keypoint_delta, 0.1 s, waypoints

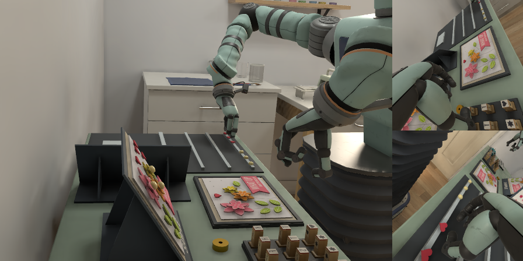R 113 322 1148, 0 100 0, 16 0 -99, 12, tips 14 22 90, 14 57 91, 6 36 62. L 169 217 595, 0 100 0, 61 0 -79, 25, tips 13 -13 91, 13 -65 92, 6 -36 63. Base. Camera 1152, 1 26 97, 100 -5 0

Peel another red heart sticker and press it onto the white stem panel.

R505509501499500505501500496t500500500i500500501m500500500 L500500500503500496497500504t501500500i500500500m500500500 B500501500
